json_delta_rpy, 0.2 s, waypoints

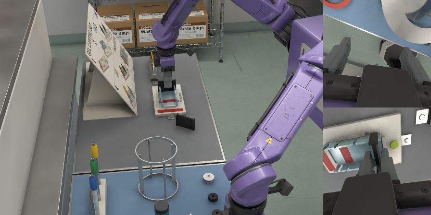R 385 -545 54, 0 0 -100, -22 -98 0, 18. L 521 387 225, 0 0 -100, 0 -100 0, 94. Base. Camera 851 1001 1046, -23 -79 -56, -95 30 -4

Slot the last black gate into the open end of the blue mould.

{"right": {"position": {"x": 0.0, "y": 3.5, "z": 26.4}, "rotation": {"roll": 0.0, "pitch": 0.0, "yaw": -0.5}}, "left": {"position": {"x": 0.1, "y": 0.0, "z": 0.2}}, "base": {"forward": 0.2, "left": 0.0, "turn_left": 0.0}}
